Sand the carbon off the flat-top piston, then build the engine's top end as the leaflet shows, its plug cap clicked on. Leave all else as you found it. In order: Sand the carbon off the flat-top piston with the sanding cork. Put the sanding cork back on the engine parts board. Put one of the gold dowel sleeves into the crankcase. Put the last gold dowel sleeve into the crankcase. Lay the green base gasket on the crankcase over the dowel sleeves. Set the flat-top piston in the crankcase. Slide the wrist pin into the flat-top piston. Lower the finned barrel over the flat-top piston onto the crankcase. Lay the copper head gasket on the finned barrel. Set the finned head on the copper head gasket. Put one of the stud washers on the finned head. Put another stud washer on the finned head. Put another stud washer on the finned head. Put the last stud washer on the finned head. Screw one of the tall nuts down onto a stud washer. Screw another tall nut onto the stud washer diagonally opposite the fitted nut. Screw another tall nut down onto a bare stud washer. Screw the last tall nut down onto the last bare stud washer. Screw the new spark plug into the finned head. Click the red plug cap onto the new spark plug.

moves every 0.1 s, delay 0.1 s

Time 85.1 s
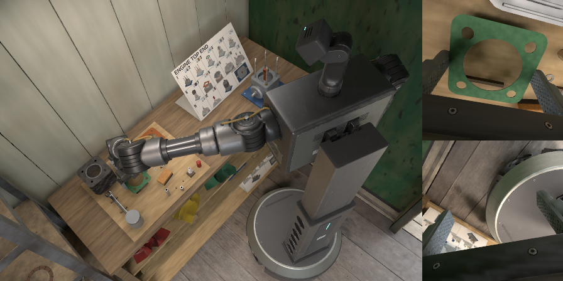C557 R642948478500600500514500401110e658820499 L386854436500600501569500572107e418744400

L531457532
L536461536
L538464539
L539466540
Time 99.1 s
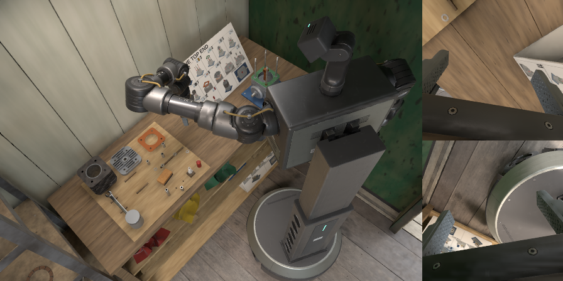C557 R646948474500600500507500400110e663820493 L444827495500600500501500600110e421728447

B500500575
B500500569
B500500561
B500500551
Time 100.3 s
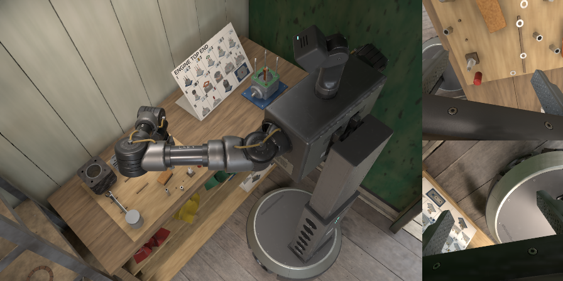C557 R624948494500600500541500409110e633820518 L427826444500600500466500594110e422728391

L496492497500499500468
L491486494500497500500
L479493484500495500500
L467507472500493500500
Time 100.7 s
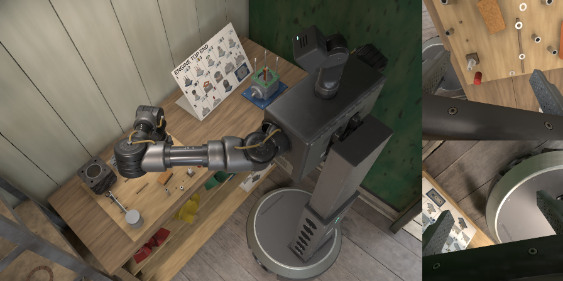C557 R624948494500600500541500409110e633820518 L426824443500600500465500594098e423727389

L460519464500491500500
L459524461500490500500
L460525458500489500500
L461522455500489501500
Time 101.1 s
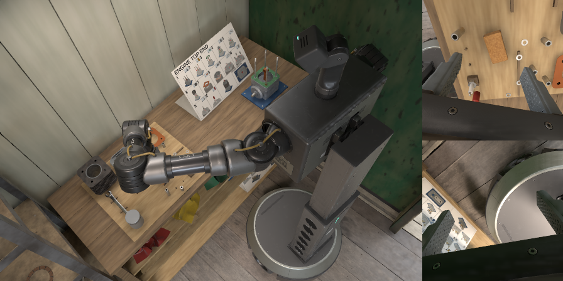C557 R624948494500600500541500409110e633820518 L412829430500600500454500589078e424731378

L464516453500489501500
L466511450500489500500
L469506447500489500500
L473504446500489501500
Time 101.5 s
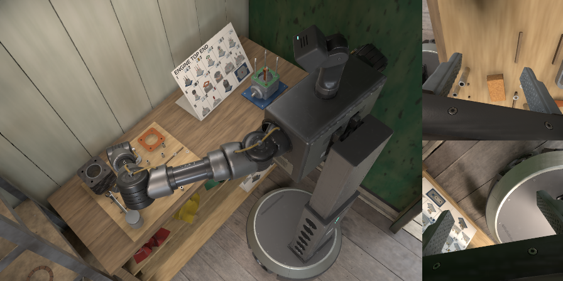C557 R624948494500600500541500409110e633820518 L396837408501600500439500579078e427736364

L479506451500491501500
L487511461500493500500
L493515476499495500500
L497516490
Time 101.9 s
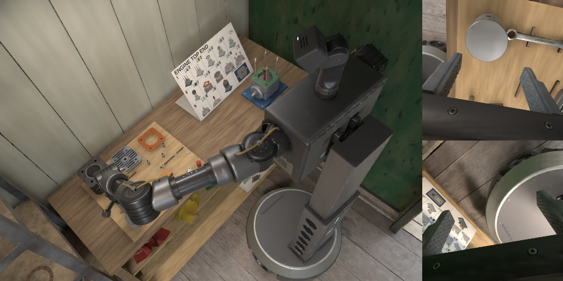C557 R624948494500600500541500409110e633820518 L389840389501600500430500571078e430738357

L500511499500499501500
hold
hold
L500499500
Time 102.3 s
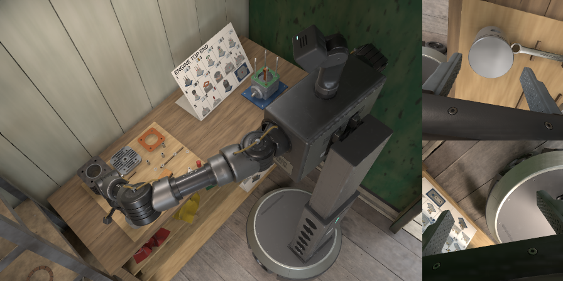C557 R624948494500600500541500409110e633820518 L388844387500600500429500570078e430739357

hold
L499503500
L499509497500499500500
L500515496
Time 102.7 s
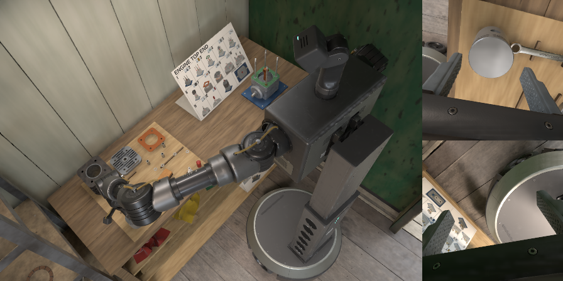C557 R624948494500600500541500409110e633820518 L388845387500600500429500570078e429740358

L501518497
L500517499
L500514500
L500509501
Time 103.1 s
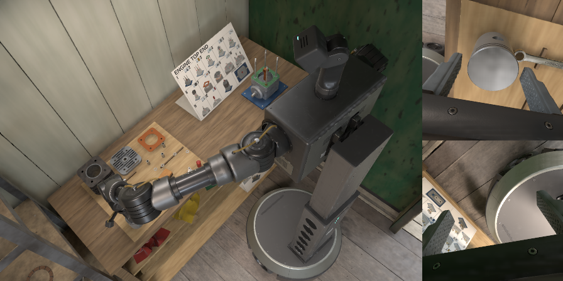C557 R624948494500600500541500409110e633820518 L388852386500600500428500570078e429743360

hold
hold
hold
hold
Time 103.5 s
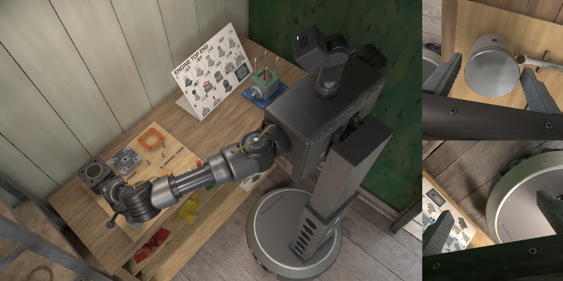C557 R624948494500600500541500409110e633820518 L388853386500600500428500570078e428743361

L500500500500500500476
hold
hold
hold
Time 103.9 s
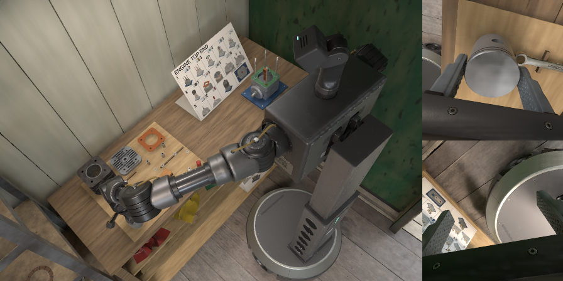C557 R624948494500600500541500409110e633820518 L388853386500600500428500570062e428743361

L500498500
L500488500
L500475501500500500491
L501458502500498500500
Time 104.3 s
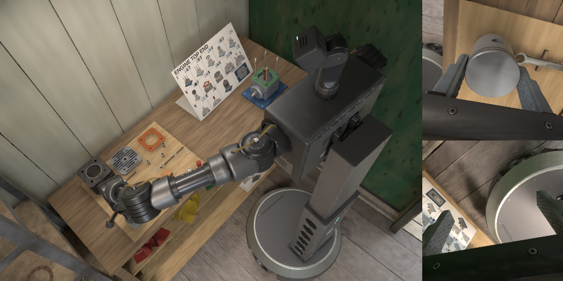C557 R623948494500600500541500409110e633820518 L388849386500600500428500570062e429741359

L502446504500497500500
L504439512500496500500
L506441522500495499500
L512452537500493499500
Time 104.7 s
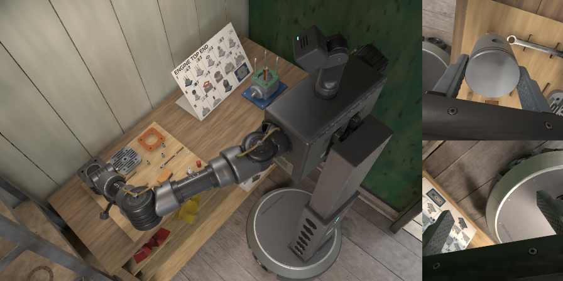C557 R624948494500600500541500409110e633820518 L389826391500600500424499565062e431735353

L519466550499493500500
L526480557499493500500
L531489559500493500500e490487532
L537495556501492499500e491486533
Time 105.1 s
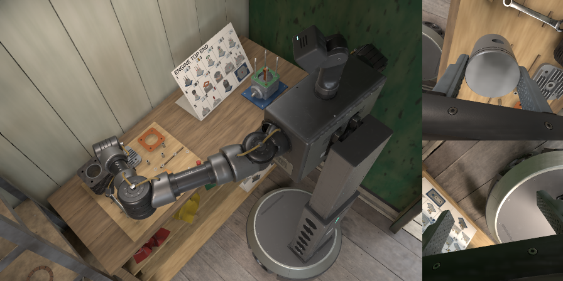C557 R624948494500600500541500409110e633820518 L398817412500600499418500557062e427731363

L540496554501493500500
L543498551500493499500
L544499548500494499500e494489541
L543499543500494499500e496488540
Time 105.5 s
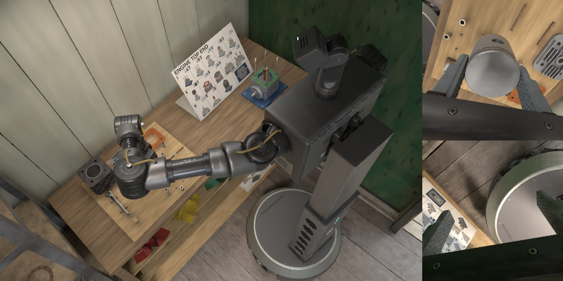C557 R624948494500600500541500409110e633820518 L414816434500600500413500549062e424727378

L538499535500495500500e498491535
L530503524
L519505514501498500500
L509505505
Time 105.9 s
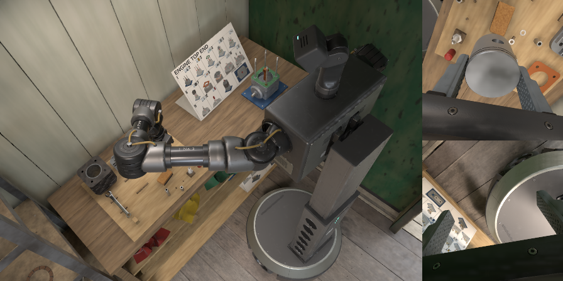C557 R624948494500600500541500409110e633820518 L426817446499600500410500544062e423725390

hold
L500499500
hold
hold
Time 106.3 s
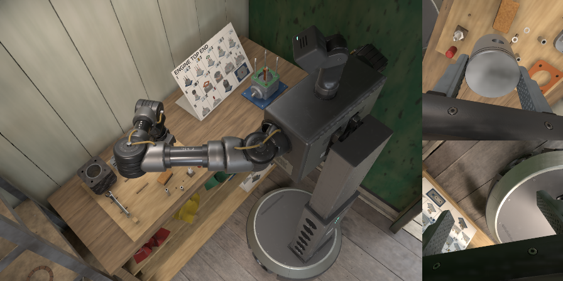C557 R624948494500600500541500409110e633820518 L426818446500600500410500544062e423726390

hold
hold
B500500494
B500500482
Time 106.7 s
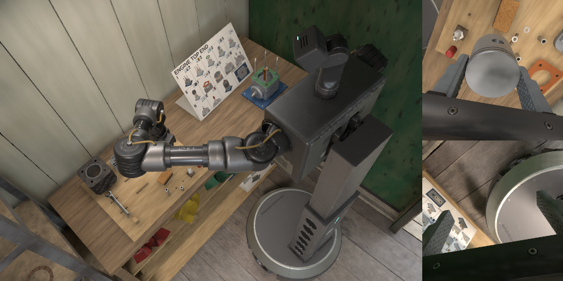C557 R624948494500600500541500409110e634820518 L426818446500600500410500544062e422726390

B500500468
L501499502 B500500456
R501501500 L501499503 B500500444
B500500435
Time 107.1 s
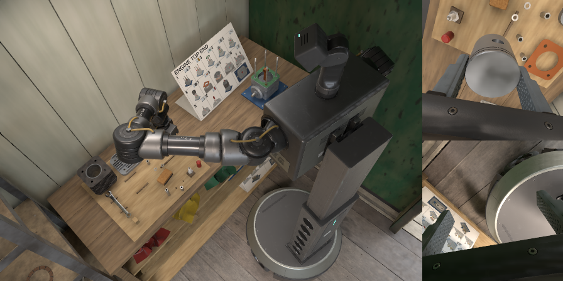C557 R632948488500600500530500404110e645820510 L430818465500600500416500555062e420726410

R501500499 B500500430
L501499500 B500500426
B500500422
B500500421
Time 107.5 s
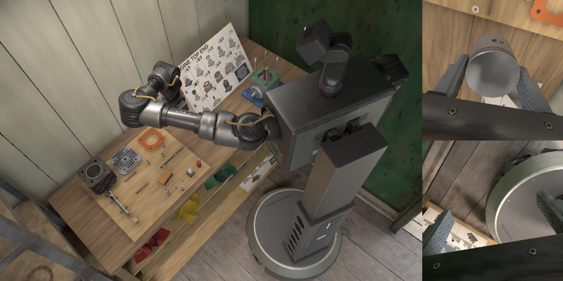C557 R645948474500600500508500400110e662820494 L443818496500600500430500571062e421726445

B500500424
B500500429
B500500436
B500500445
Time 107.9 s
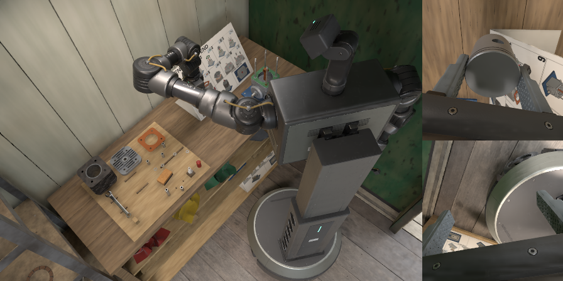C557 R655948459500600500487500401110e676820474 L462818523500600500447500585062e429726477

B500500456
L499499498 B500500467
R500500501 B500500480
hold
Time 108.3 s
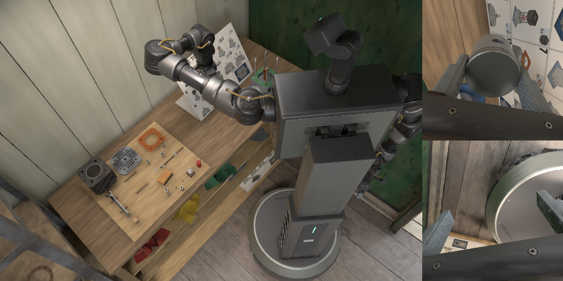C557 R658948451500600500477500403110e680820464 L473818534500600500456500590062e436726492

L499499499
hold
hold
R500500500
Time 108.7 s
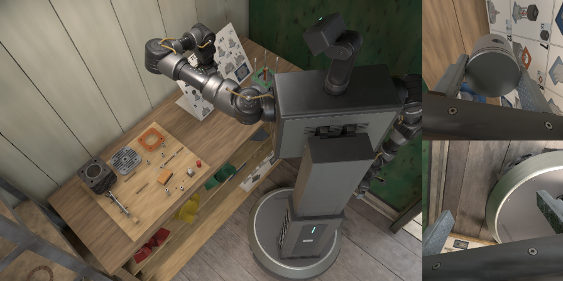C557 R658948451500600500477500403110e680820464 L473818534500600500456500590062e436726492

hold
hold
hold
L501490500500499500500
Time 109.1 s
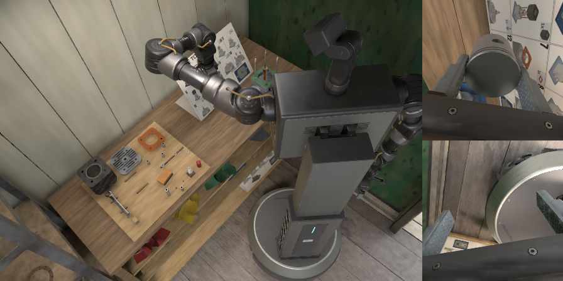C557 R658948451500600500477500403110e680820464 L473818534500600500456500590062e436726492

L505479501
L516469504500497500500e510476507
L528465508500496500500e519470515
L540466512500495500500e528467522
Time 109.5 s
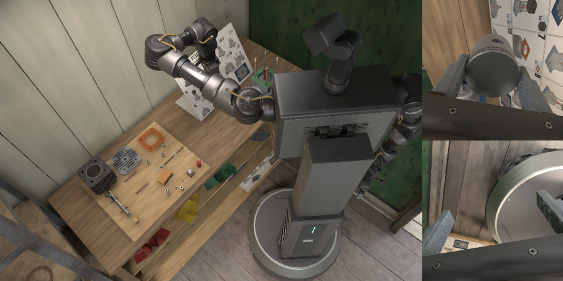C557 R658948451500600500477500403110e680820464 L478807536500600501452499588062e439718495

L548471514500494500500e534470526
L552475516500494500500e540474529
L552477516500494500500e541480528
L553478516500494499500e544482526
